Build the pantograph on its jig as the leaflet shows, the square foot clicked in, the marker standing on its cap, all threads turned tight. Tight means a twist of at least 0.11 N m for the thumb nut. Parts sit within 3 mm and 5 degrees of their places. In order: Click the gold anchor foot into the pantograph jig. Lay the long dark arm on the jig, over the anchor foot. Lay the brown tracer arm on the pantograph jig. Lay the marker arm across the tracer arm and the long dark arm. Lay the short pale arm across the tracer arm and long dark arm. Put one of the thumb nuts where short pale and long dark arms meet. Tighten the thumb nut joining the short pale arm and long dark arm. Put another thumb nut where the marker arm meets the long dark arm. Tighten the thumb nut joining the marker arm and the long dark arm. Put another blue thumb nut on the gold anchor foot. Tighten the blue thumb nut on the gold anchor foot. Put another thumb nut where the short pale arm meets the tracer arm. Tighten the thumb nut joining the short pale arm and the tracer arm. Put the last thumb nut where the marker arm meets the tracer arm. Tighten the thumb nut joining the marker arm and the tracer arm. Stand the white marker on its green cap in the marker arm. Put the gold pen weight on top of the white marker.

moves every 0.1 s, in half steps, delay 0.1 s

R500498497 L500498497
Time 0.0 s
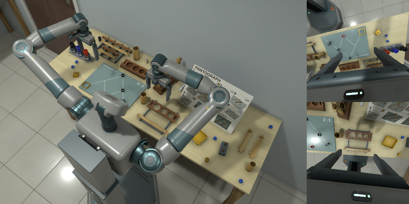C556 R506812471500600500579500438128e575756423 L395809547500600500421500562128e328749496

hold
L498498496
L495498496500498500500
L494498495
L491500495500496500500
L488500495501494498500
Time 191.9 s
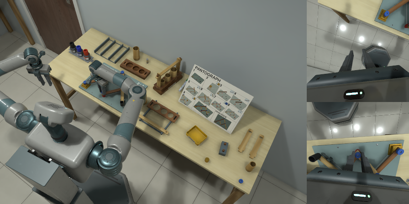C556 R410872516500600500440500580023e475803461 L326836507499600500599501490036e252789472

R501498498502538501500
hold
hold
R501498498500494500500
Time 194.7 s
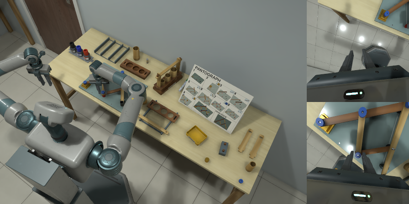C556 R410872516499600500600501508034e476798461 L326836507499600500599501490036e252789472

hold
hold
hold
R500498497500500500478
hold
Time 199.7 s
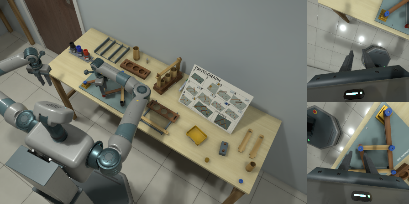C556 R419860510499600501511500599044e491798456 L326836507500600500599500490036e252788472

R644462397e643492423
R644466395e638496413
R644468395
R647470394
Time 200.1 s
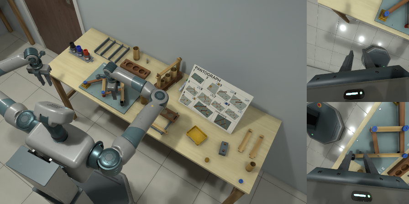C556 R441854494499600501511499599044e514797442 L326836507500600500599500490036e252789471

R647472394
R648474393498496499500
R647474394498488499500
R647476394498480499500
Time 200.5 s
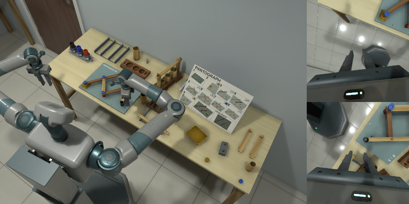C556 R464850478499600501510499600044e533796423 L326836507500600500599500490036e252789471

R647478394498468499500
R647480394498458499500
R647484394498448499500
R647484394498442499500
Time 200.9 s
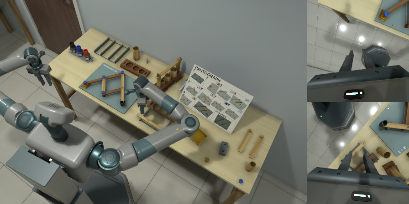C556 R487847462499600501493499600044e547795398 L326836507500600500599500490036e252789471

R645486393498440499500e550492332
R647488394498440499500e539490330
R647490394500438500500
R647490394500438500500
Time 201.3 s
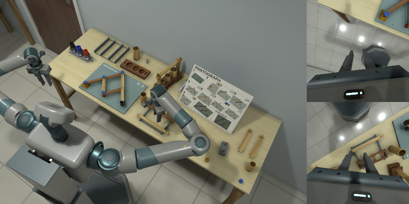C556 R510845445499600500461499592044e555794370 L326836507500600500599501490036e252789471

R645494393500438500500
R644494395500438497500
R646496396500438497500
R646498396500438497500
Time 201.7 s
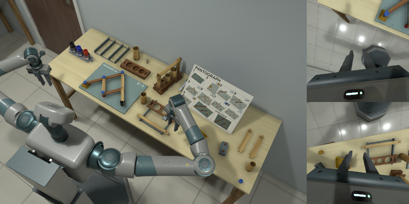C556 R533844429499600501433499574044e555793345 L326836507499600500599501490036e252788471

R646500396500438497500
R646500396501436498500
R646502396501436498500
R647504394500436500500
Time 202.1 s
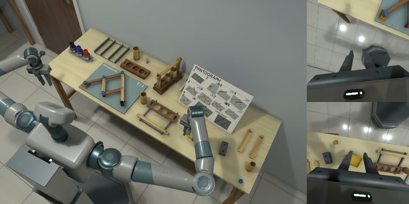C556 R556844413499600501412499548044e551792327 L327836507499600500599501490036e252788471

R647506394498438499500
R646508396500438497500
R644510397500438497500
R644512397500438497500
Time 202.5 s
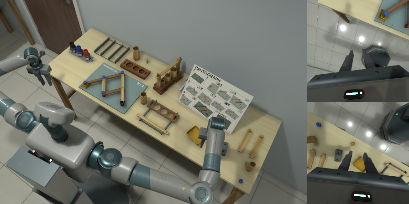C556 R579845396498600500401498516044e548791318 L327836507499600500599501490036e252788471

R644514397500438497500
R644516397500438497500
R644520397500438497500
R640528399500438497500
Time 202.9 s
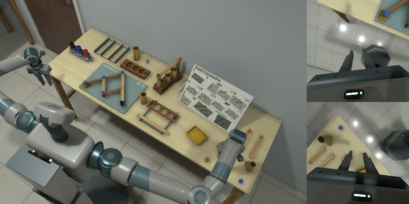C556 R602848380498600500402498482044e547791317 L327836507499600500599501490036e252788471

R630554408500442497500
R611586421500450497500
R580622445500464497500
R549642465500478497500
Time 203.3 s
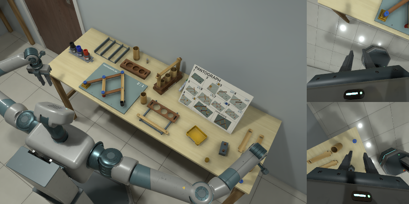C556 R622857365498600501411498454044e550794323 L327836507499600500599501490036e252788471

R524636484e507526525
R508612494
R501570498
hold
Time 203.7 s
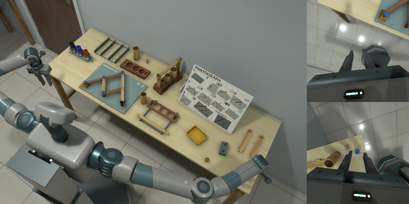C556 R627877362499600500415499448044e551798327 L327836507499600500599501490036e252789471

hold
hold
hold
hold
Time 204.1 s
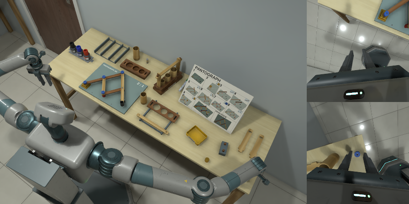C556 R627880362499600500415499448044e551798327 L327836507499600500599501490036e252789472

hold
R499496502
R497496503
hold
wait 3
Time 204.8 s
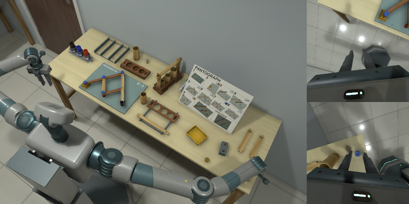C556 R626880363499600500415499448044e551798327 L327836507499600500599501490036e252789472

R497506500498500499500
R499512502
R499516502500500497500
R500512500500500497500
hold
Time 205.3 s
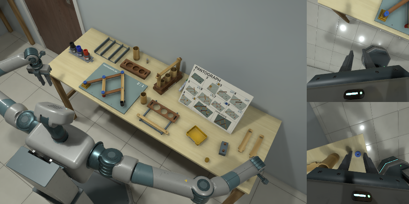C556 R627883363500600500415500448044e551799327 L327836507499600500599501490036e252789472

hold
hold
R498498499500500500468
hold
hold
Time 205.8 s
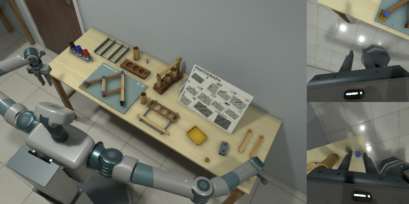C556 R627883363500600500415500448024e551799327 L327836507499600500599501490036e252789472

hold
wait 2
R498462499
R497422500
R493374502
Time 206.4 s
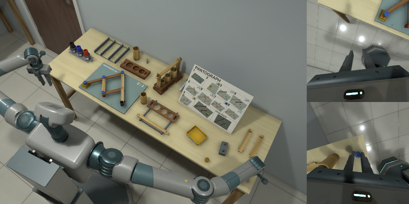C556 R627879363500600500415500448023e551798327 L327836507499600500599501490036e252789472

R484350510
R462346528
R437360551
R408392576
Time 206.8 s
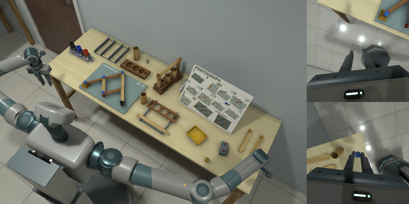C556 R623856367501600500415501448023e549793322 L327836507499600500599501490036e252789472

R386424595
R373452607
R365468613
R362476616
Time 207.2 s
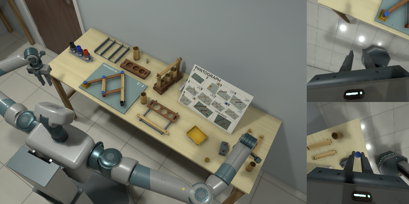C556 R605846382502600499415501448023e548792320 L327836507499600500599501490036e252789472

R361480618
R361484618500498503500
R361486618500494503500e518502555 Le502502501
R360488616500484503500
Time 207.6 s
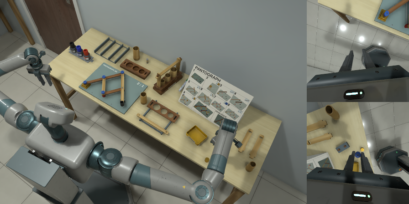C556 R584843401501600499415501447023e550792325 L327836507499600500599501490036e252789472

R361490618500474503500
R360492616500458503500
R362494616500444503500
R362496616500434503500e518506611
